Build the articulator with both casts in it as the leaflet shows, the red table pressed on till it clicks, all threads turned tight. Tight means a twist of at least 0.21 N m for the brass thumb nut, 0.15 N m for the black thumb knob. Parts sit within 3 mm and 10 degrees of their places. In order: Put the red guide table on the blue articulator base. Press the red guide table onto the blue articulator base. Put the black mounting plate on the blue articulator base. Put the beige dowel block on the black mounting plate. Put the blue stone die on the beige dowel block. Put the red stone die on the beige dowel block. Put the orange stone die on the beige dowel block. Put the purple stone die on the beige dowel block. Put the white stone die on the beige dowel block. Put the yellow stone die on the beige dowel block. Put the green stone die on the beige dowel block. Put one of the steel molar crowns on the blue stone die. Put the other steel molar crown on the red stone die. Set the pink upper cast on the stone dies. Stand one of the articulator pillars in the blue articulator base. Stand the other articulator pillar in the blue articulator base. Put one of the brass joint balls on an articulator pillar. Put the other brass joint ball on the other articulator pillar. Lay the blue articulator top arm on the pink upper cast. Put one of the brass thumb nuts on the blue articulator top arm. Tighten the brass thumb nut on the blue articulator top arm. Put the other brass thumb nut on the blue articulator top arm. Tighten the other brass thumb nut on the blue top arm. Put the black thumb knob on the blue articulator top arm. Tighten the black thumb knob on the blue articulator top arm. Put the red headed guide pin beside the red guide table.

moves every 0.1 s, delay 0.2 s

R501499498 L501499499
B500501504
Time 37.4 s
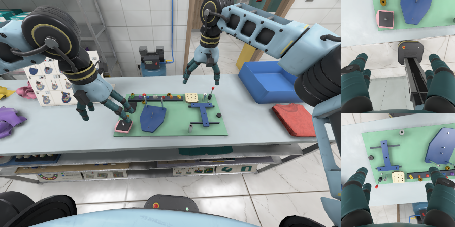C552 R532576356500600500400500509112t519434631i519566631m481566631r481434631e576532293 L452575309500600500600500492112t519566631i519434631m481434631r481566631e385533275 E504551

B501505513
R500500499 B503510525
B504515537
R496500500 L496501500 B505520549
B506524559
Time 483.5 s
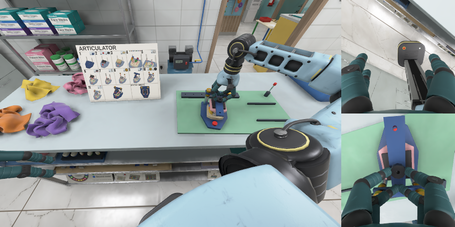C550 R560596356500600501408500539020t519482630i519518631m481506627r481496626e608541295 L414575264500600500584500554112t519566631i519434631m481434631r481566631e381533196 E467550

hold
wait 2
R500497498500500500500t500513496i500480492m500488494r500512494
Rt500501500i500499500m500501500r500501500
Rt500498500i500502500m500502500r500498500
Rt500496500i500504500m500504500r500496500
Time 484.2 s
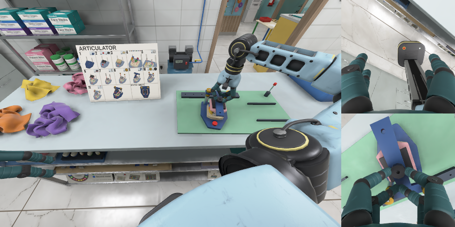C550 R561596356500600500414500551021t518481631i519519631m481507627r481495627e608541295 L414575264500600500584500554112t519566631i519434631m481434631r481566631e381533196 E467550

Rt500495499i500505499m500509501r500489501
Rt500494500i500505500m500511503r500486503
Rt500498500i500502500m500511503r500487503
Rt500500501m500509502r500490503
R499499499500492500500r500494502
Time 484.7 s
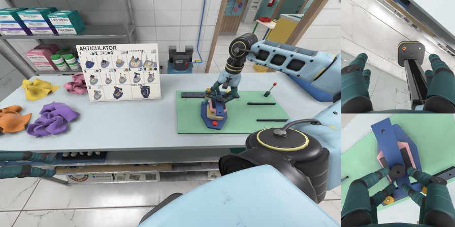C550 R561596356500600500414500551034t518475630i519525631m481518629r481483629e608541295 L414575264500600500584500554112t519566631i519434631m481434631r481566631e381533196 E467550

R496499500500479500500m500504501r500496501
R494499501500462500500
R491499501500447500500
R490500499501437500500
R489500497501432500500
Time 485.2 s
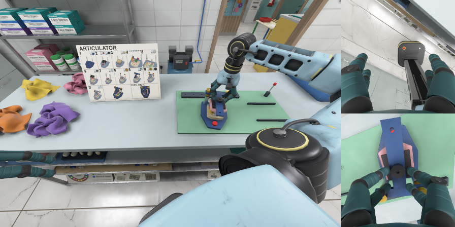C550 R559596356500600500401500516032t518476631i519524631m481524631r481477631e607542297 L414575264500600500584500554112t519566631i519434631m481434631r481566631e381533196 E467550

R490500495500430500500e499506504
R490499493500430500500e499507504
R492499491500430500500
R494499490500430500500
R496500488500430500500
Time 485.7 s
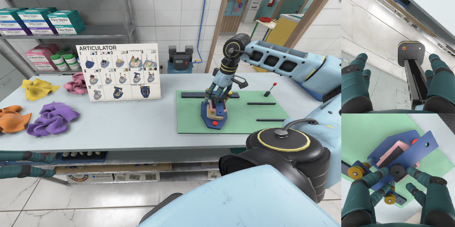C550 R555596355500600500436500423032t518476631i519524631m481524631r481476631e607544298 L414575264500600500584500554112t519566631i519434631m481434631r481566631e381533196 E467550

R498500488500430500500
R501500488500430500500
R503499488500430500500
R505499489500429500500
R507499490500429500500e505497489
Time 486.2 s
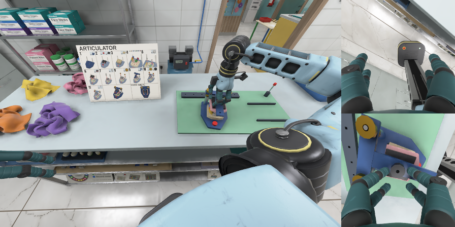C550 R554596350500600500535500406032t518476631i519524631m481524631r481476631e608542296 L414575264500600500584500554112t519566631i519434631m481434631r481566631e381533196 E467550

R509500492500430500500e505498489
R510500494500430500500e504500491
R511500496500430500500
R511500498500430500500
R511500501500430500500
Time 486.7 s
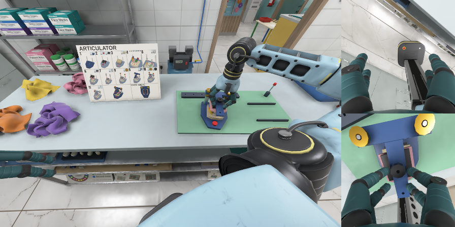C550 R557596347500600500599500484032t518476631i519524631m481524631r481476631e610541291 L414576264500600500584500554112t519566631i519434631m481434631r481566631e381533196 E467550

R510499503500430500500
R509499505500430500500
R508500507500430500500e500505502
R507500507500434500500
R504500507500443500500
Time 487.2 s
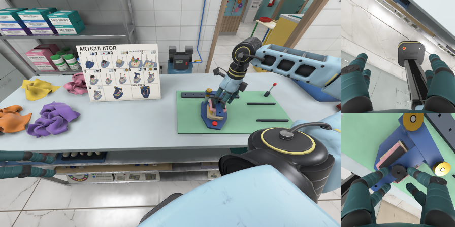C550 R562597349500600500563500577032t518476631i519524631m481524631r481476631e610541290 L414576264500600500584500554112t519566631i519434631m481434631r481566631e381533196 E467550

R502499505500459500500
R501499503500477500500
hold
hold
hold
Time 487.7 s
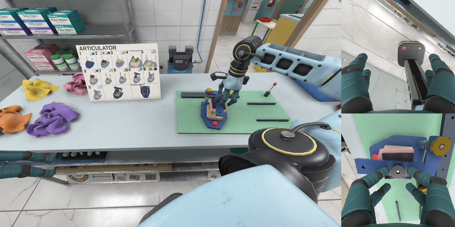C550 R563596351500600500512500599032t518476631i519524631m481524631r481476631e610542291 L414575264500600500584500554112t519566631i519434631m481434631r481566631e381533196 E467550

hold
Rt500505500i500495500m500495500r500504500
hold
Rt500505500r500504500
Rt500501500i500495500m500495500r500504500
Ri500501500m500495500r500504500
Ri500501500r500504500
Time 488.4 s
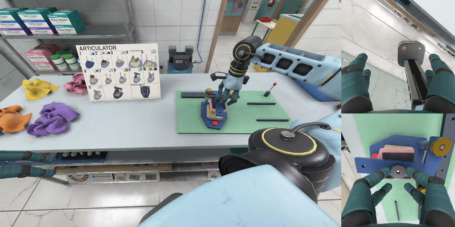C550 R563596351500600500512500599025t518480631i519521631m481519631r481480631e610542291 L414575264500600500584500554112t519566631i519434631m481434631r481566631e381533196 E467550

Rt500502499i500498499m500499500r500501500
Rt500511496i500482494m500487494r500513495
Rt500520491i500469486m500474486r500526487
Rt500526488i500462479m500467480r500533480
R500498498i500464479m500477485r500523485
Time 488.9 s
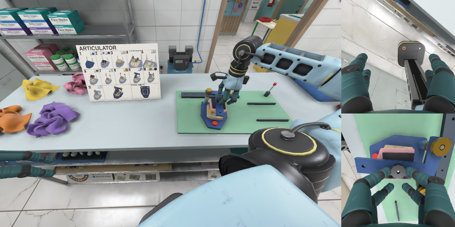C550 R563597351500600500512500599022t518481631i519519631m481511629r481488629e610542291 L414575264500600500584500554112t519566631i519434631m481434631r481566631e381533196 E467550

R500496498i500464479m500478486r500522486
R500496498501502500500
R500496498501504500500i500463479
R499496497500513500500
R499496495500524501500
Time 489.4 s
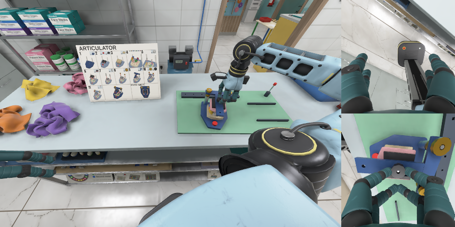C550 R563596351500600500513500599020t518482630i519518631m481504626r481494627e610542290 L414575264500600500584500554112t519566631i519434631m481434631r481566631e381533196 E467550

R497497492500539501500
R496497491500554501500
R493497490500563500500e501499498
R492497491500568500500e500502501
R490497493500569500500
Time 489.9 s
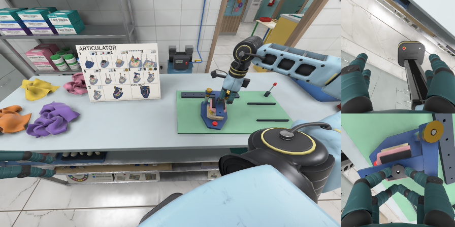C550 R562596349500600500559500580020t518482630i519518631m481504626r481494627e610541289 L414575264500600500584500554112t519566631i519434631m481434631r481566631e381533196 E467550

R489497494501570501500
R488497497501570501500
R488497499501570501500
R489497501500570500500
R490497503500570500500
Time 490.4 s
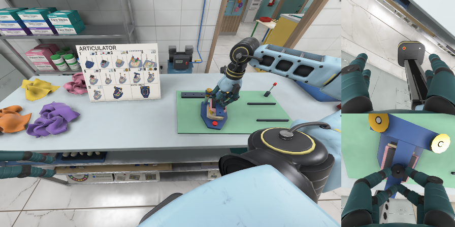C550 R558596347500600500599500490020t518482630i519518631m481504626r481494627e609541291 L414575264500600500584500554112t519566631i519434631m481434631r481566631e381533196 E467550

R491497505500569500500
R493497506501569500500e496508511
R495497508501569500500
R497497509501570500500
R499497509501570500500
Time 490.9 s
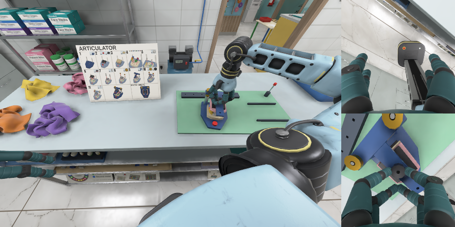C550 R554596350500600499542500409020t518482630i519518631m481504626r481494627e608543295 L414575264500600500584500554112t519566631i519434631m481434631r481566631e381533196 E467550

R501497508500570500500
R503497508500570500500
R505497507500570499500
R507497505500569499500
R509497503500569499500
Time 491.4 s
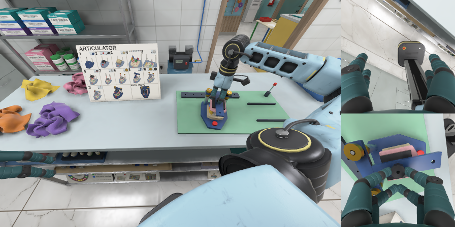C550 R554597354499600500442499418020t518482630i519518631m481504626r481494627e606544298 L414575264500600500584500554112t519566631i519434631m481434631r481566631e381533195 E467550

R510497501500570500500
R510497499500570500500e503498494
R510497497500565500500e502498495
R508497496500556499500e502499496
R505497496500540499500
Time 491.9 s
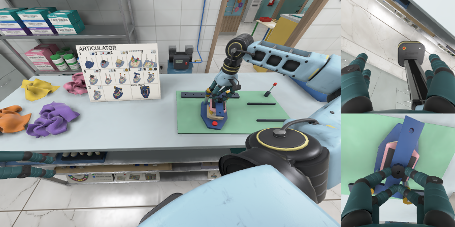C550 R559597356499600500400499508020t518482630i519518631m481504626r481494627e607542296 L414575264500600500584500554112t519566631i519434631m481434631r481566631e381533195 E467550

R503497497500522500500t500523489i500464479m500480486r500521486
hold
R500497498
hold
hold
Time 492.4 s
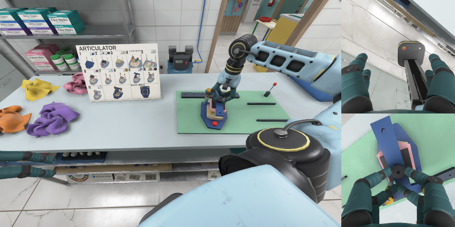C550 R561597356500600501414499551020t518482630i519518631m481504626r481494627e608541295 L414575264500600500584500554112t519566631i519434631m481434631r481566631e381533196 E467550

Rt500513496i500480492m500489494r500512494
Rt500499500i500499500m500500501r500501500
Rt500498500i500502500m500502500r500498500
Rt500496500i500504500m500504500r500496500
Rt500495500i500505499m500510501r500490501
Rt500494500m500513503r500488503
Rt500498500i500502500m500513503r500488503
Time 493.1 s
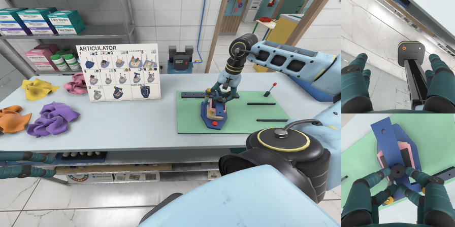C550 R561596356500600501414499551028t518478631i519522631m481509627r481490627e608542295 L414576264500600500584500554112t519566631i519434631m481434631r481566631e381533196 E467550

Rm500510503r500491502
R499499499500493500500
R497499500500480500500m500504501r500497501
R494499500500462500500r500498501
R491500500500446499500
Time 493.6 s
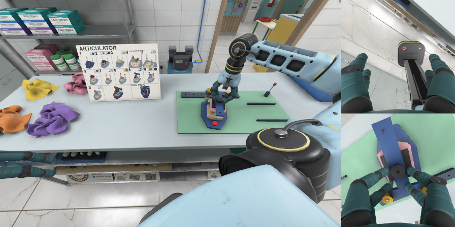C550 R560596356499600500410499543032t518476631i519524631m481522631r481477630e608542295 L414576264500600500584500554112t519566631i519434631m481434631r481566631e381533196 E467550

R490500499500436499500
R489500498500432500500
R490499495500430500500
R490499493500430500500
R492499491500429500500
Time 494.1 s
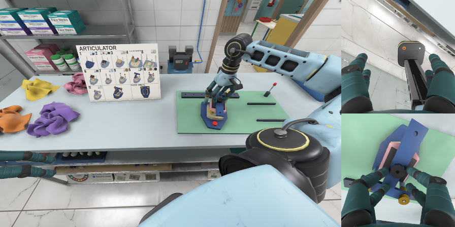C550 R556596356500600500410500456032t518476631i519524631m481523631r481476631e607543298 L414576264500600500584500554112t519566631i519434631m481434631r481566631e381533196 E467550

R494500490500429500500e501502499
R496500488500429500500e502502497
R498500488500430500500
R501499488500430500500
R503499488500430500500
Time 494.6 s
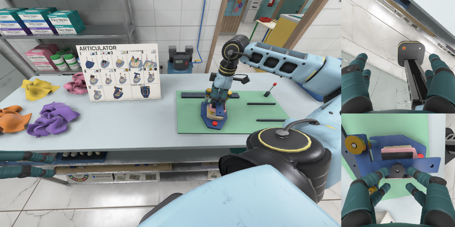C550 R554596352500600500495500400032t518476631i519524631m481523631r481476631e607544297 L414576264500600500584500554112t519566631i519434631m481434631r481566631e381533196 E467550

R505499489500429500500
R507500490500429501500
R509500492500429500500
R511500494500430500500e504499490
R511499497500430500500
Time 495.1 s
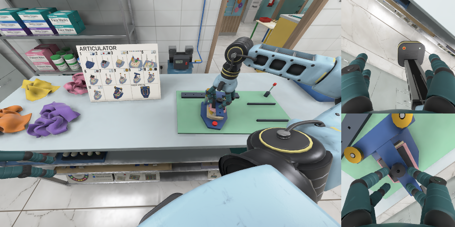C550 R556597348500600500585500447032t518476631i519524631m481523631r481476631e609541293 L414576264500600500584500554112t519566631i519434631m481434631r481566631e381533196 E467550

R511500499500430500500
R511500501500429500500
R511500503500429500500
R510499505500429500500
R508499507500430500500
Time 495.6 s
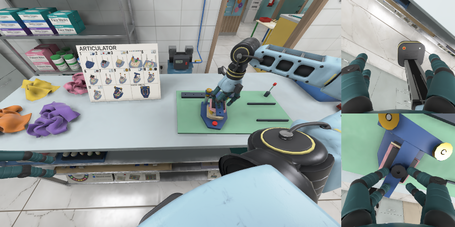C550 R560597348500600500588500547032t518476631i519524631m481523631r481476631e610541290 L414576264500600500584500554112t519566631i519434631m481434631r481566631e381533196 E467550

R506500508500430500500e499506505
R504500510500429500500e498508508
R502500509501434500500e498507507
R500499508501443500500
R499499505500459500500
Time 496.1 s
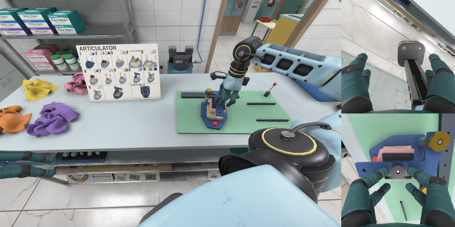C550 R563597352500600500504500600032t518476631i519524631m481524631r481476631e610542291 L414575264500600500584500554112t519566631i519434631m481434631r481566631e381533196 E467550

R499499502500477500500
hold
hold
R500499499
hold
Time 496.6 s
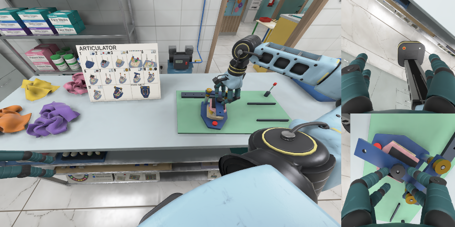C550 R563597354500600500467500594032t518476631i519524631m481523631r481476631e609543292 L414575264500600500584500554112t519566631i519434631m481434631r481566631e381533196 E467550

Rt500505500i500495500m500496500r500505500
Rt500510500
Rt500504500i500495500m500496500r500505500
Rt500499500i500495500m500496500r500505500
Ri500499500m500496500r500505500
Rm500496500
Rt500504499i500493498m500495499r500506498
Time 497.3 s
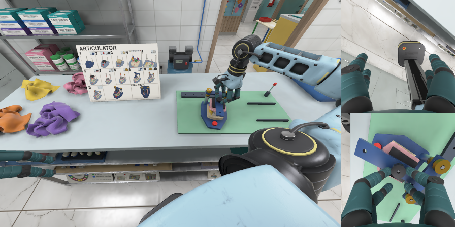C550 R563596354500600500467500595024t518479631i519520632m481519631r481482631e609543293 L414575264500600500584500554112t519566631i519434631m481434631r481566631e381533196 E467550

Rt500514495i500478491m500482492r500518491
Rt500523491i500466482m500471484r500530483
Rt500525488i500463478m500470481r500529481
Rm500477485r500523485
R500497499i500463478
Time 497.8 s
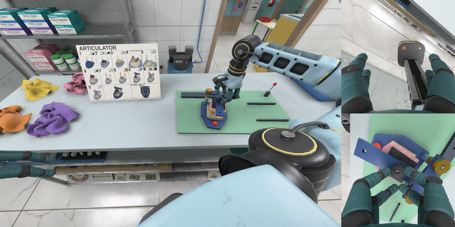C550 R563597354500600500467500595020t518481630i519517631m481506627r481496626e609543292 L414575264500600500584500554112t519566631i519434631m481434631r481566631e381533196 E467550

R500495499r500522486
R500495498500502500500
R500496498500506500500
R500496496500515500500
R500496494500525500500
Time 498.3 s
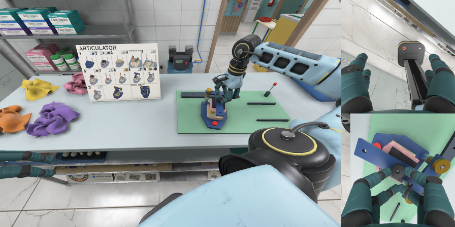C550 R563596353500600500469500595019t518482630i519517631m481506627r481496626e609543292 L414575264500600500584500554112t519566631i519434631m481434631r481566631e381533196 E467550

R500497492500536500500
R500497490500546501500
R498497489500551501500
R497497489500552501500e502500495
R496497490500547500500e501501498
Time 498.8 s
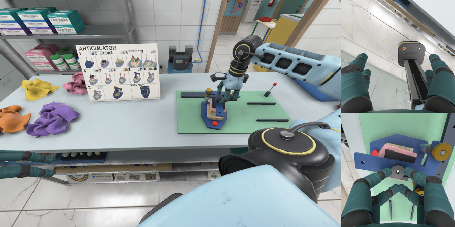C550 R563596351500600500515500599019t518482630i519517631m481506627r481496626e610541290 L414575264500600500584500554112t519566631i519434631m481434631r481566631e381533196 E467550

R496497492500538500500
R497497494500524500500
hold
hold
hold
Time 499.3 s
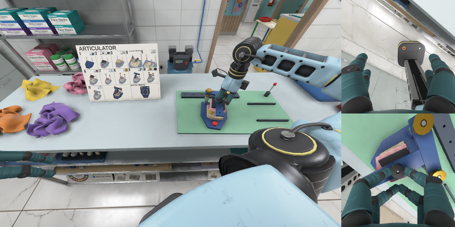C550 R562597348501600500567500574019t518482630i519517631m481506627r481496626e610541289 L414575264500600500584500554112t519566631i519434631m481434631r481566631e381533196 E467550

R499497497500500501500
hold
hold
R499498498
R499500498
R500500498500498500500
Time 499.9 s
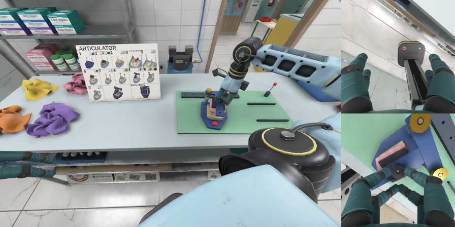C550 R562597348500600500568500573019t518482630i519517631m481506627r481496626e610541289 L414575264500600500584500554112t519566631i519434631m481434631r481566631e381533196 E467550

R500500498500497500500
R501499499500494500500
R501499500500491500500
R501499500500492500500
hold
